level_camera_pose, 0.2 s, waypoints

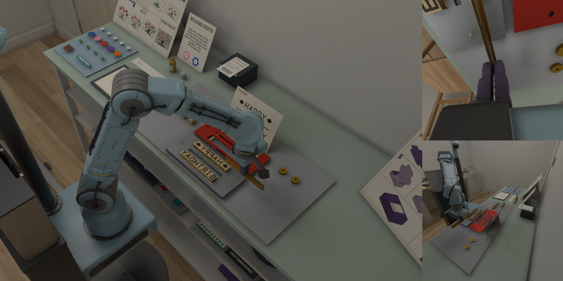R 104 995 778, 1 100 0, 73 -1 68, 3. Camera 1087, 0 74 67, 100 0 0
R526749444501600500573499568003

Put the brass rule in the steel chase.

R514749452501600500573499568000
